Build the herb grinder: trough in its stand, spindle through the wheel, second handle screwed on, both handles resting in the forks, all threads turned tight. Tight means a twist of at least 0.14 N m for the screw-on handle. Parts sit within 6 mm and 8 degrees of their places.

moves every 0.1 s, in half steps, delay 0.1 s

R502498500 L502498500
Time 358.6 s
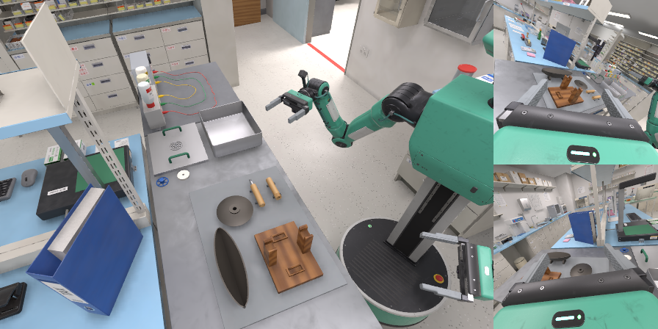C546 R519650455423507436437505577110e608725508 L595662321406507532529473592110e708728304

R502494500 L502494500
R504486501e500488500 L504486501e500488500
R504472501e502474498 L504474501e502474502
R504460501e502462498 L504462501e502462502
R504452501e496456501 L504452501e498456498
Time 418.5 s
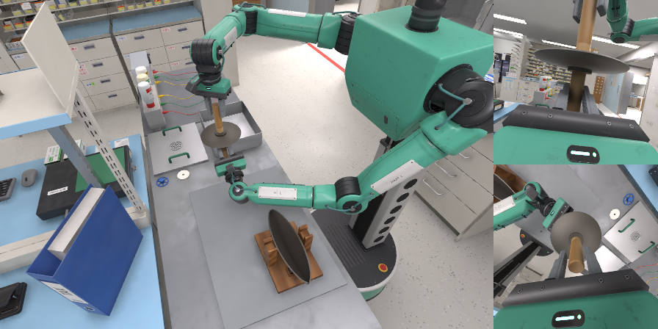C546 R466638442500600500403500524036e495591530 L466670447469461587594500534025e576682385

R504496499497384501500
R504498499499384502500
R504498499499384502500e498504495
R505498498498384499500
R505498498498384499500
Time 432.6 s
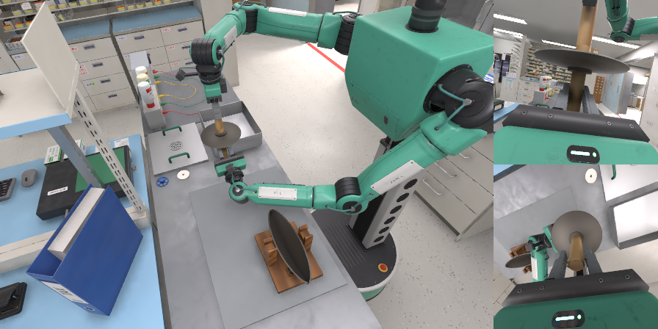C546 R466637442501600500472500596036e495590530 L466670447469461587594500534025e576682385

R505498498497384501500
R505498498497384501500
R504496499499384502500e499504497
R504496499500384500500
R504496499500384500500
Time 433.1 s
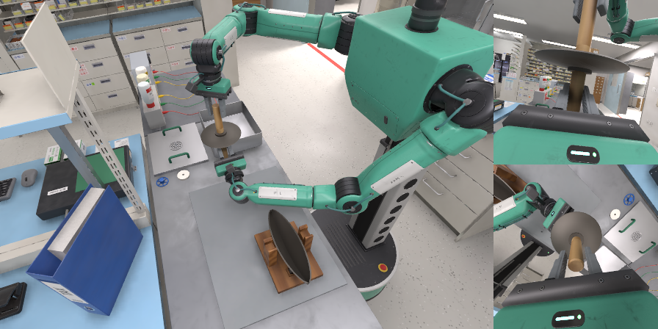C546 R466638442500600500403500525036e495591530 L466670447469461587594500534025e576682385

R505498498498384499500
R505498498497384501500
R504498499497382501500e499504497
R504496499498384499500
R505496498500384500500
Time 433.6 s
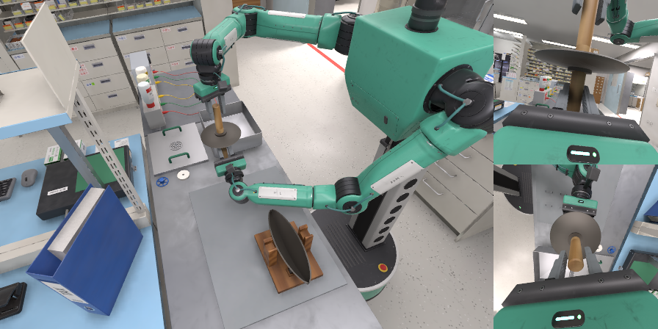C546 R466638442500600500430500429036e494593530 L466670447469461587594500534025e576682385

R505498498499384502500
R505498498497384501500
R504496499498384499500e499504497
R504496499500384500500
R504496499499384502500
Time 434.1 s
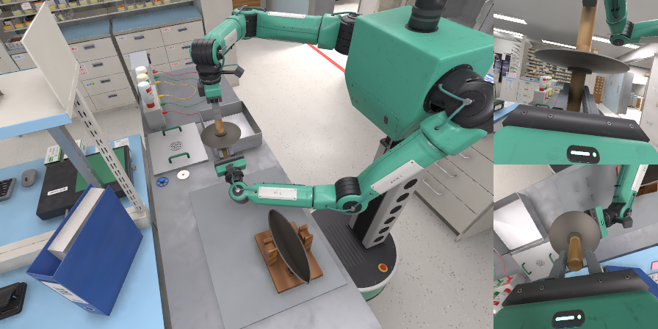C546 R466638442501600500526500404036e494594530 L466670447469461587594500534025e576682385

R505498498497384501500
R505498498498408499500
R504498499500454500500
hold
hold
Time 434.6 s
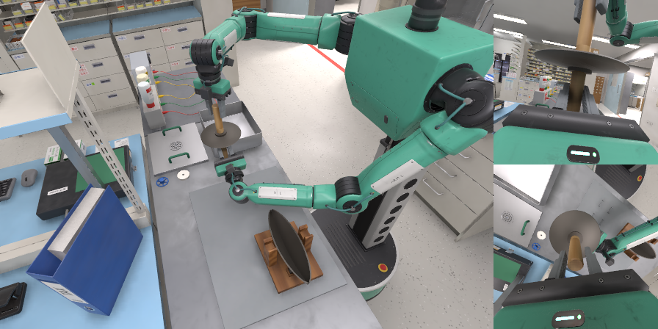C546 R466638442501600500589499454036e494595530 L466670447469461587594500534025e576682385

R505496498500500500464
hold
hold
hold
R505496498500524500500e499492496
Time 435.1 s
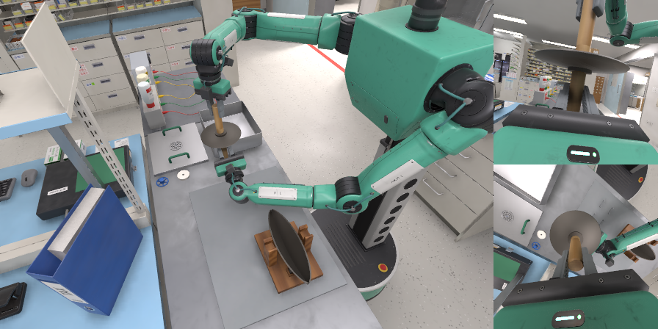C546 R466638442501600500589500455025e494595530 L466670447469461587594500534025e576682385

R505496498500568500500
R505496498500604500500
R504496499500614500500
R504496499501616498500
R504496499501616498500
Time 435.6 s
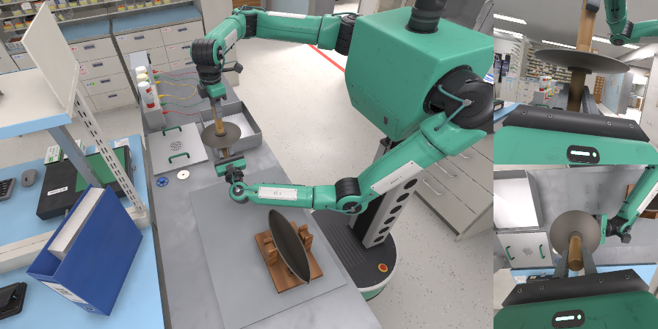C546 R466638442500600500536500407025e494594530 L466670447469461587594500534025e576683385

R505496498501616498500
R506496496501618498500e498492493
R506496496501616498500
R507496498500616500500
R507496498500616500500
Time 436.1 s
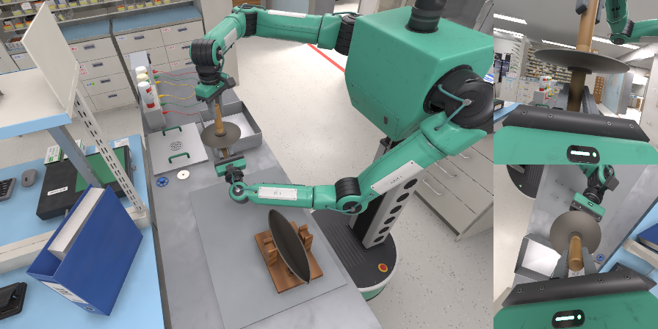C546 R466638442500600501438501422025e494592530 L466670446469461587594499534025e576683385

R505496498500618500500
R505496498500616500500
R505496498500616500500e500496500
R505496498500616500500
R505494498498616499500
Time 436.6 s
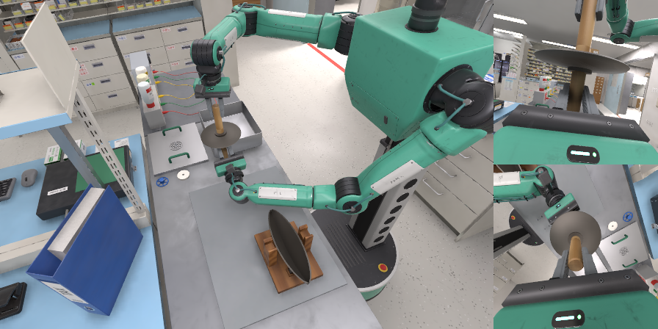C546 R466638442500600501401500515025e494592530 L466670446469461587594499534025e576682385

R505496498498616499500e499494496
R505496498501618498500
R505494498501618498500
R505494498500616500500
R505496498500616500500
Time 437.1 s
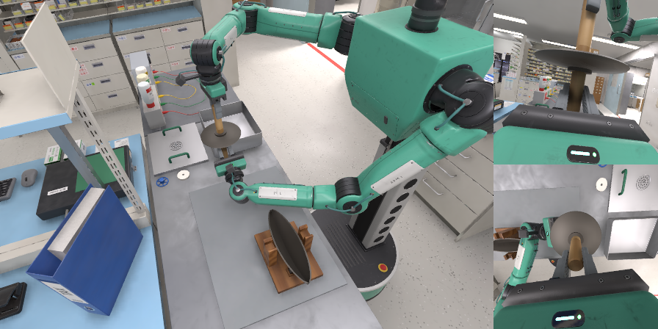C546 R466638442500600501463499593025e495590530 L466669447469461587594499534025e576683385

R505496498498616499500e499492496
R505494498498616499500
R505494498498616499500
R505494498499616497500
R505496498499616497500
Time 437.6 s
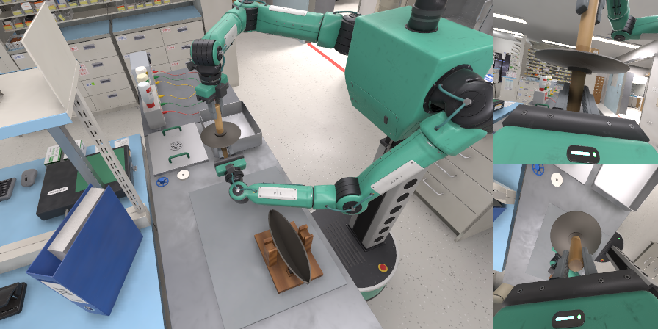C546 R466638442500600501562499579025e495588530 L466669447469462587594499534025e576682384

R505494498500616500500
R505494498500616500500e501490498
R505494498500592500500
R505494498498548499500
hold
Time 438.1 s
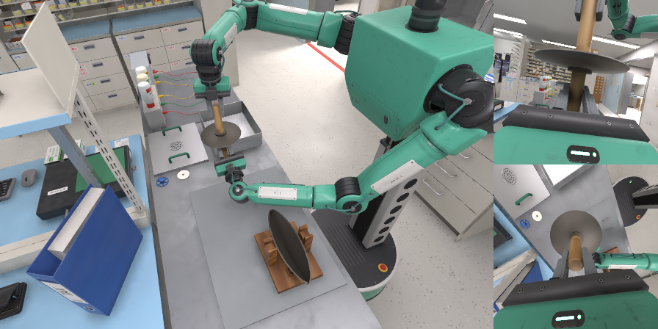C546 R466638442500600501600500498025e495586530 L466669447469461587594500534025e576682385

hold
R505494498498498499511
hold
hold
hold
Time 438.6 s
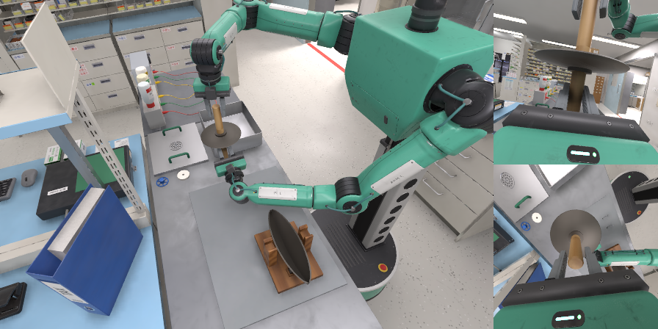C546 R466637442500600500600500497036e495585530 L466670447469461587594500534025e576682385

R504500499500494500500
R504498499500458500500
R504498499500418500500
R505498498500396500500
R505498498499394502500
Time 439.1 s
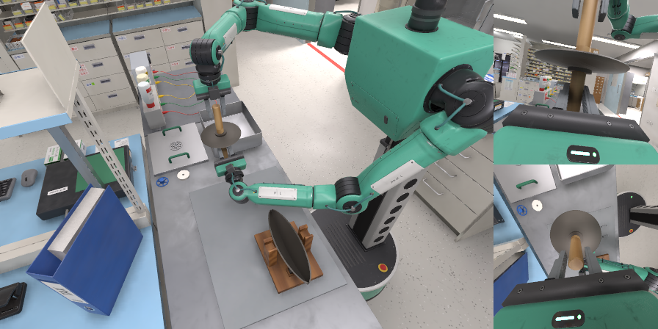C546 R466638442501600500594499535036e495587530 L466670447469461587594500534025e576682385

R505496498497394501500e499504497
R504496499497394501500
R504496499497392501500
R504498499500392500500
R504498499500392500500
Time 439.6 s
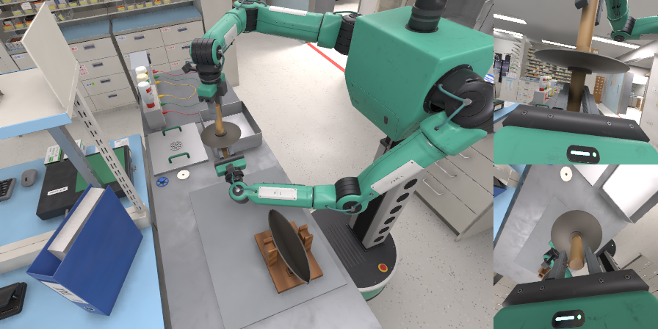C546 R466638442501600500525500597036e495588530 L466670447469461587594500534025e576682385

R505496498497392501500
R505498498497392501500e499504497
R504498499499392502500
R504496499499392502500
R505496498498400499500
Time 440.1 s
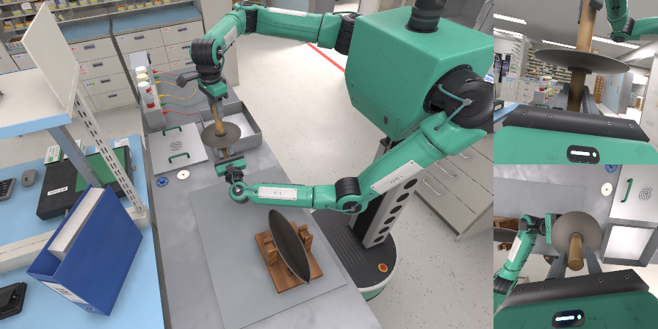C546 R466638442500600500434500575036e495590530 L466670447469461587594500534025e576682385

R505498498498436499500
hold
hold
R504496499502500501464
hold
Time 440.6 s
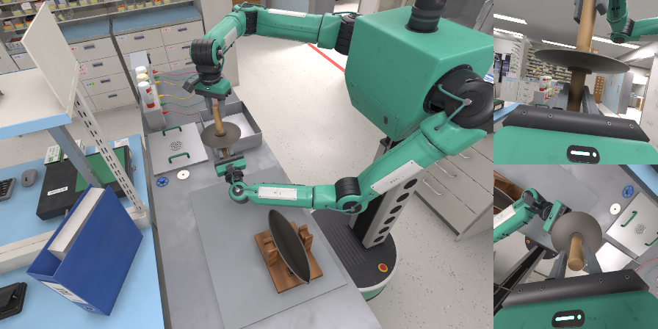C546 R466638442501600500411501545035e495591530 L466670447469461587594500534025e576682385

hold
hold
R505496498500508500500
R505496498500544500500
R505496498500582500500
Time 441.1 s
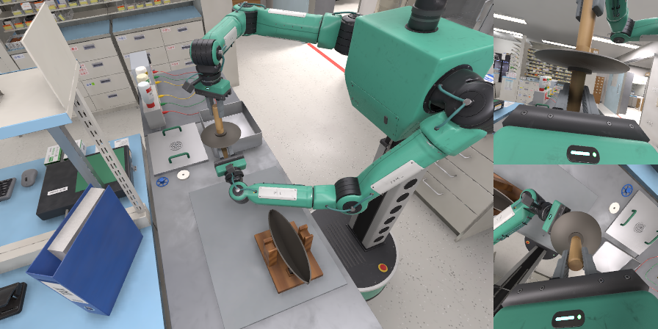C546 R466638442500600501413500550025e495591530 L466670447469461587594500534025e576682385

R504496499500602500500e499492496
R504496499500606500500
R505496498501606498500
R507496498501608498500
R507496498501608498500
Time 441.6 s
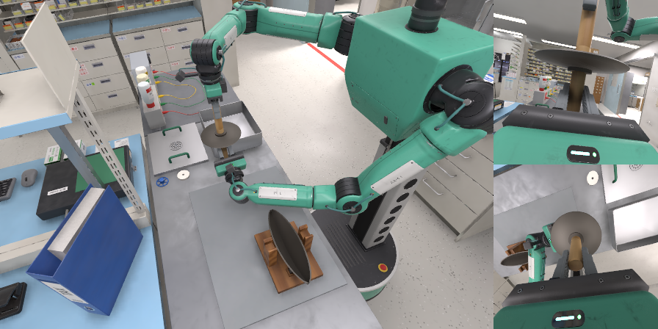C546 R466638442500600501487499599025e495589530 L466670447469461587594499534025e576683385

R505496498501606498500e499492496
R505496498501606498500
R505496498500608500500
R505496498500610500500 L504492499501498503500
R505496498500610500500
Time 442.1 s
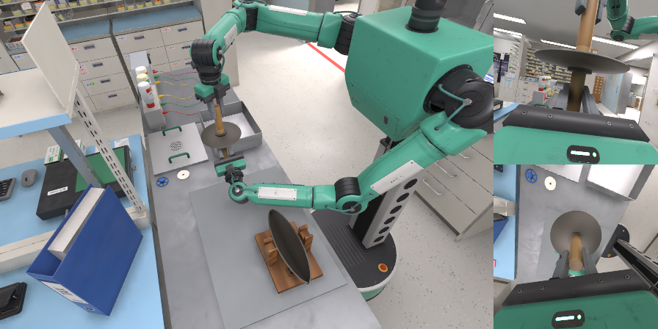C546 R466638442500600501573499568025e495587530 L466670446470461587594500533025e575682385

R505496498500610500500
R504496499500602500500e499492496
R503494499500566500500
hold
hold
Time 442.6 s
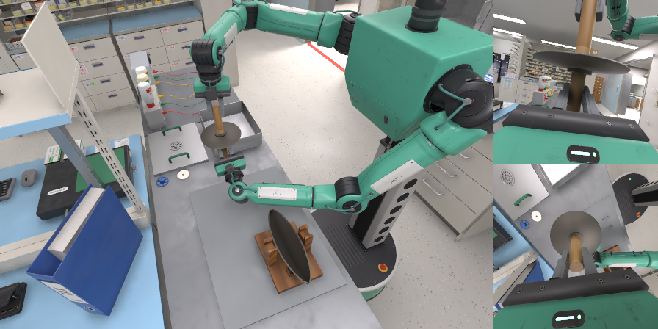C546 R466638442500600500600500499025e495586530 L466669447469461587594499533025e575682385

R504496499500504500500
hold
L504494499
L504498499499498502523
hold
hold
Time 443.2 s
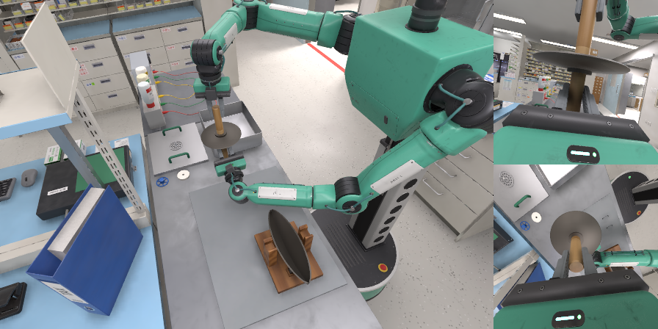C546 R466638442500600500600500497025e495586531 L466669447470461587595500533037e575682385

hold
L506498496
L508498490497500497500
L510498484495500492500
L512498472492500486500
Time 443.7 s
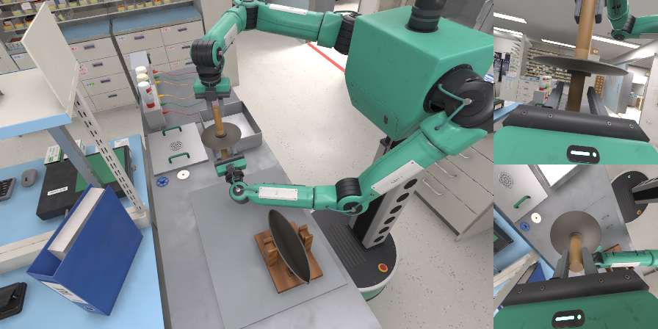C546 R466639442500600500600500497025e495586531 L466669446469463587594499533048e576683384

L516500463492502480490
L521500461494504475500
L523498460498504471500
L524496462501504468500
L524494464505506468500
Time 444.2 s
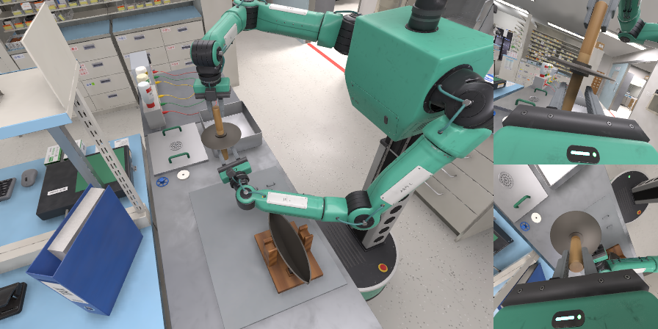C546 R466638442500600500600500497025e495586531 L470670437464474590593480532038e582686373

L524494468508506467500
L525494471510506465500
L525494471512504466500
L525494473512504466500
L524492475512504466500
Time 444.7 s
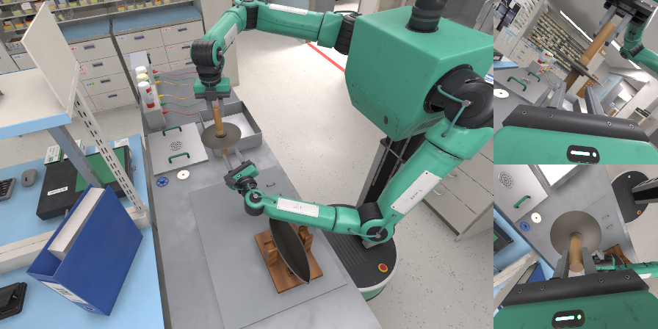C546 R466639442500600500600500497025e495586531 L476669429461479590583450524038e588687362

L522490476512506466500
L518488479512506466500
L514486484510506465500
L512484490509506465500
L509482493507506464500
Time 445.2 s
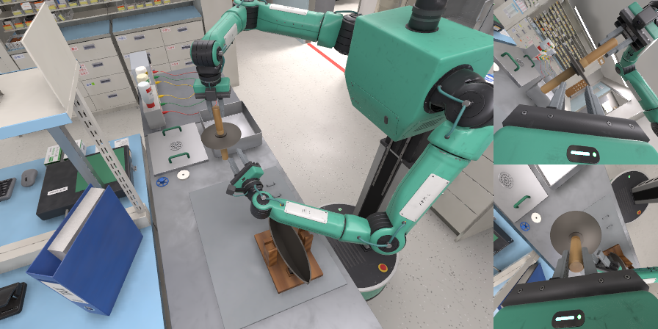C546 R466638442500600500600500497025e495586531 L479667424459483590564425515038e592686352

L508480496507508464500
L506480496506508466500
L506480496504506465500
L505478498505506463500e479474469
L505480504505508463500
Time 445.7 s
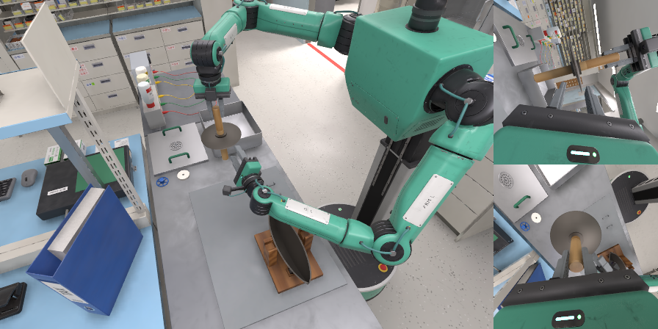C546 R466639442500600500600500497025e495586531 L480663423460491591537407507038e590681342

L501484509506508466500
L498486518505506468500
L495490526505506470492
L493492538504506476500
L491494543502504482500
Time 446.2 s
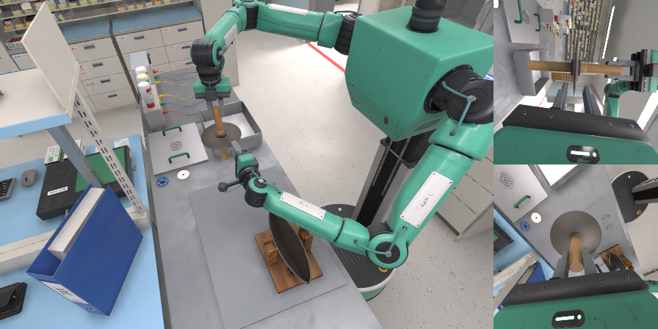C546 R466638442500600500600500497025e495586531 L479660428465498594508400501030e584674337

L491496543502502490500
L491496537500500494500
L494500530
L497496520
L500496511500500500500
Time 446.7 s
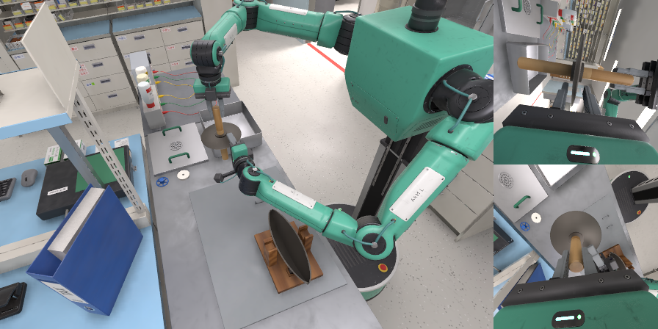C546 R466638442500600500600500497025e495586531 L476660438466500594500400500030e577672341

hold
hold
L504498499500500500470
hold
hold
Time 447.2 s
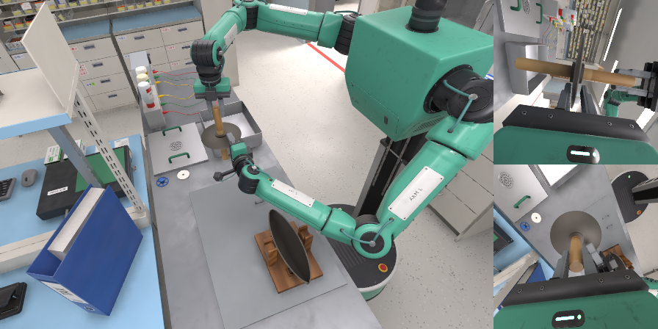C546 R466638442500600500600500497025e495586531 L475660439466500594500400500011e576672342

hold
hold
hold
R505492498502500501535
hold
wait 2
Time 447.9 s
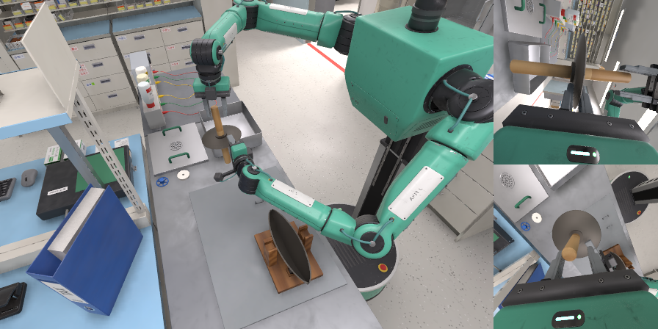C546 R466637442500600500600500497057e495586530 L475661439466503594498400502010e576671342

R504494499
R504484499
R506468500 L506490496503500503500
R506456500497498501500 L510488491502498501500
R509448505496496505500 L517486483497492497500
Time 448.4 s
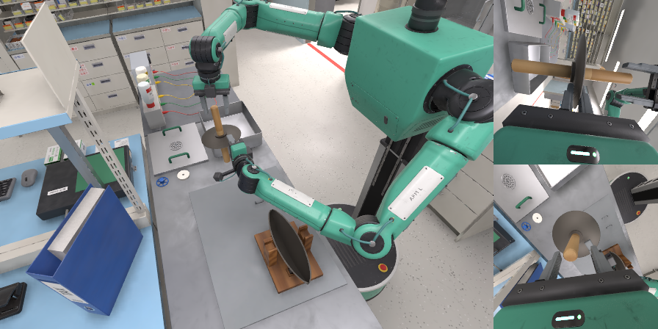C546 R466635442500600500600500497060e496584530 L475660439466503594498400502010e576671341

R512448513495494507500 L526484475492488493500
R518456519492490510500 L532482465490486488500
R520466526488488515500 L536480460487486484500
R522476533487484519500 L537476456487484483500e508428420
R526482539484482520500 L540476455488482481500
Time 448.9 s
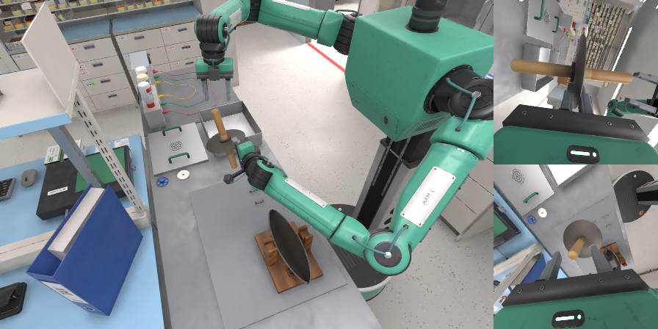C546 R469624446493600494600507504060e499581538 L481659431457517589485402511010e577659324

R526488539484482520500 L540478455487480478500
R526492535485484518500 L540478455487482476500
R522494527488488515500 L539480457489482477500
R517496519491490512500 L540484455489480477500
R511496510495494507500 L536484454489480477500
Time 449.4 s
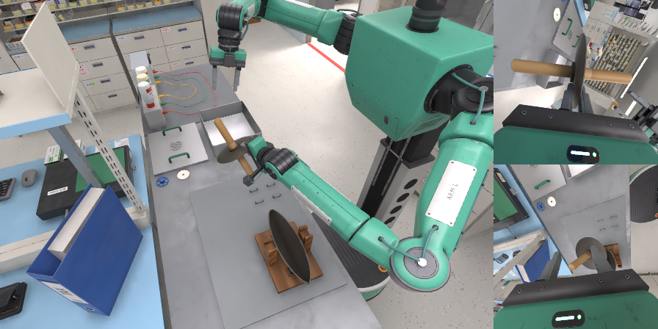C546 R474621456479595479596525516060e508585556 L490656419449540576461410521010e580639307

R507496505 L534486453492480476500
R504496501499498502500 L532486452492480474500
R504498501 L532490452492480474500e516474480
R506498502500500500500 L532494452494480475500e518474479
L532498452494480475500e517476483
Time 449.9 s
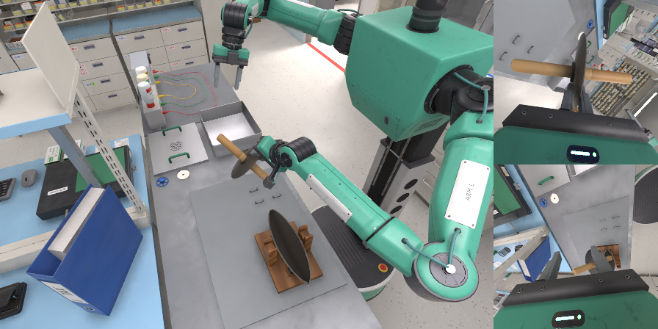C546 R475621457476594476594529519060e510586559 L499654407449561561436426520010e585632301

R504498499 L532502452495480473500e517478483
L529502451498480471500e516480485
L529506449498480471500e518484485
L527508448498480471500e517486487
L529512449499480472500e519488488
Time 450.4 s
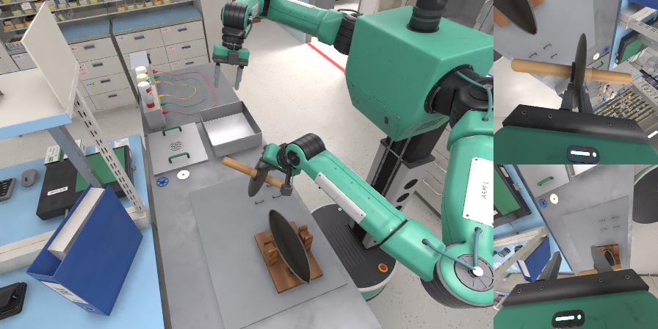C546 R475621457476594476594528518060e510586559 L506656394457576549416447510010e589626297

L527512448500480470500e523488485
L528514446500480470500e521492489
L526516446502480471500e524492487
L528520446504480472500e526496488
L528520442504480472500e528496489
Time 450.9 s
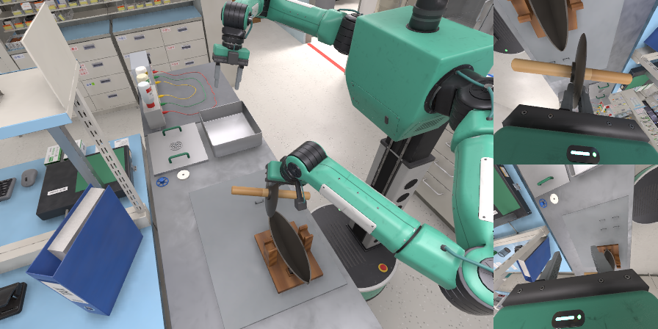C546 R475621457476594476594528518060e510586559 L512661381472586542404472494010e595623293

L529526444503478474500e530496488
L529534444504478478500
R504498501 L529538451504480482500
L524536458503482486500
L521530467502486490500
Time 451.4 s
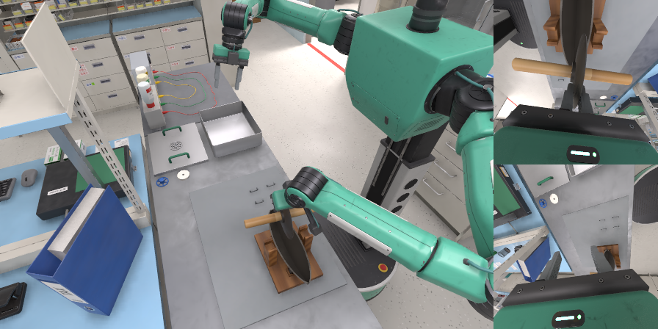C546 R475621457476594476594528518060e510586559 L519671367484590541403494474010e604623290

L516522480502490494500
L509512488
L506504494501498498500
hold
hold
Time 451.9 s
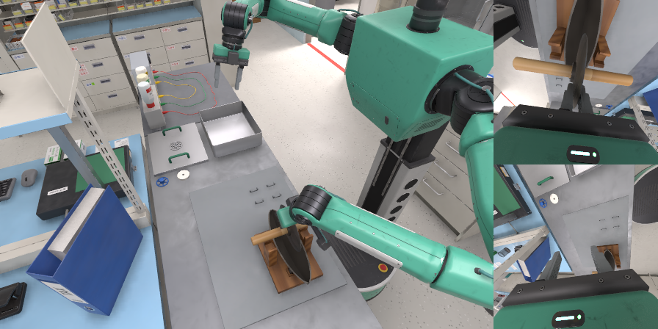C546 R475621457476594476594528518060e510586559 L522678361485590541406500467010e609625289

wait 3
R502500505 L501492503
hold
L501492503
L504492501
L504492501
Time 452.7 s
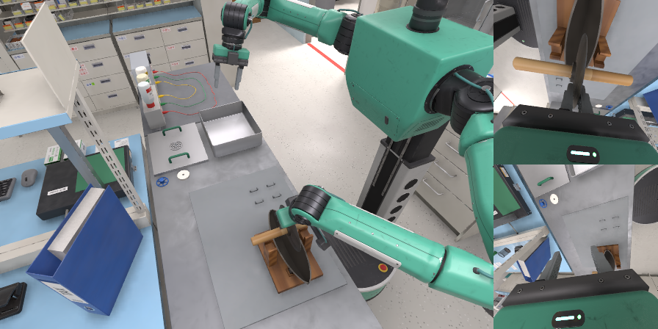C546 R475621457476594476594528518060e510586560 L521678361486590541406500467010e609625289

hold
L504496501
L504504501499500502500
L504514501499498504500
L504520499
L504526499499500502500
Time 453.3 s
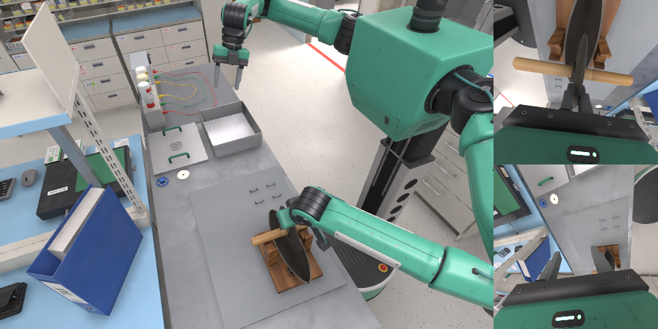C546 R475621457476594476594528518060e510586560 L522680362484590540406499466010e609626289

L504528499499500504500
L504528501
L504526501
L504520501
L504518499
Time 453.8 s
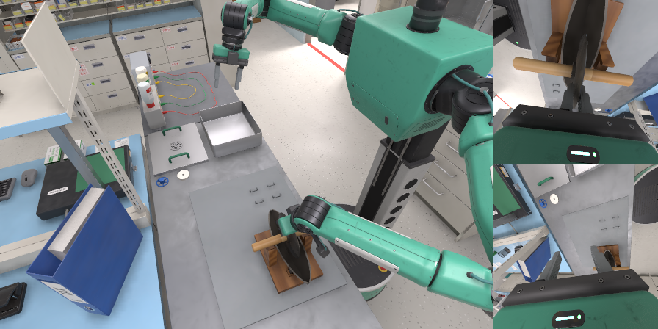C546 R475621457476594476594528518060e510586560 L522690362482590540406497466010e610629290

L504514499
L502508501
L502502501499500502500
L504500501
L504496499
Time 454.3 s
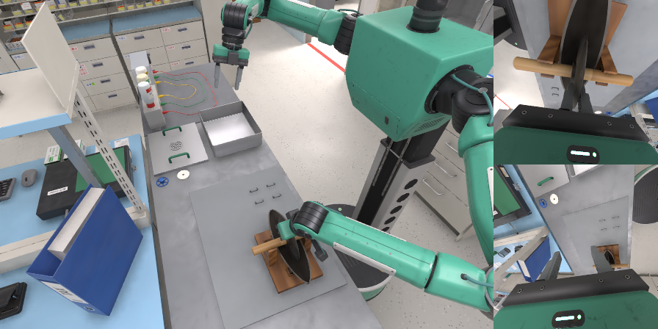C546 R475621457476594476594528518060e510586560 L522695362482590540406496466010e610632291

hold
hold
hold
L501500503500500500524
hold
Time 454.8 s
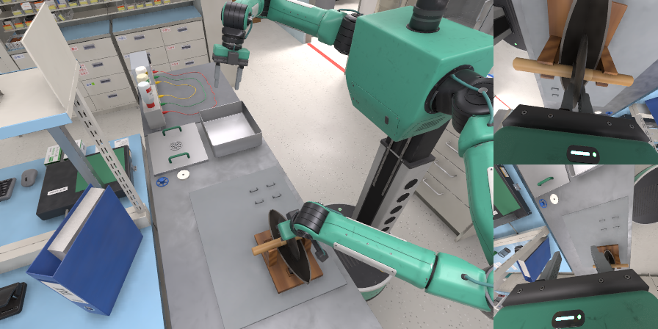C546 R475621457476594476594528518060e510586560 L522695362482590540406496466010e611632291

hold
L504500499
L504498499
L505490498
L506480494
